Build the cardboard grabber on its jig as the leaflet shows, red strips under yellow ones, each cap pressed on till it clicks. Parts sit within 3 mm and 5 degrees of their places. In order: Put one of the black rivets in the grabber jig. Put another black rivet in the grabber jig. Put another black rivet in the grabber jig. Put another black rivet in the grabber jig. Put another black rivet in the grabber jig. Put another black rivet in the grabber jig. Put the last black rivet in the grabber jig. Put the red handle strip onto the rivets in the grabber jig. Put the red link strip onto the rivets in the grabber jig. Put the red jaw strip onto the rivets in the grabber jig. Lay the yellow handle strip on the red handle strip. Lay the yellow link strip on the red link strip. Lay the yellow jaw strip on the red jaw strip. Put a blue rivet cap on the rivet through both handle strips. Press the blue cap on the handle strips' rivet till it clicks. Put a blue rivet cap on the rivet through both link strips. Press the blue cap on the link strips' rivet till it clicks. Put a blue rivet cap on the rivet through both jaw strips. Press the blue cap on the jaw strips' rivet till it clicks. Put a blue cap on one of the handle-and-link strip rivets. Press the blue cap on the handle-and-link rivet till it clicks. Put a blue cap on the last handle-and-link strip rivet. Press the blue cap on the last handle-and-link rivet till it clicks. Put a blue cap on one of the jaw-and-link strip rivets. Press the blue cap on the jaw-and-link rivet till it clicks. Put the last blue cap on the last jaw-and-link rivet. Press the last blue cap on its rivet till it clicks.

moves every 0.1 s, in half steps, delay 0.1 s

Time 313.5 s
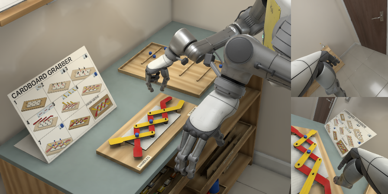C536 R500764636500600499400500496012t515531634i516571636m507547580r489544571e602714679 L522670432500600501571499570104t509510633i525388635m506387635r489387631e613632403

R536500606502516499500
R534500607503518501500e552454533
R534500607501518502500e550452532
R534500607500516500500e547454527
R536500606500516500500e544458521
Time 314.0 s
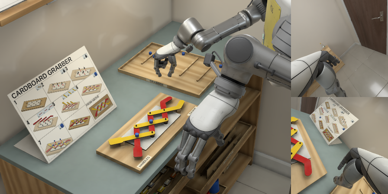C536 R509765663500600499401500511012t515531634i516571636m507547580r489544571e616703688 L522671433500600501571499570104t509510633i525388635m506387635r489387631e613632403

R535498604502516499500
R535500604502516499500
R533498605503516501500
R534500607501516502500
R536500606500516500500
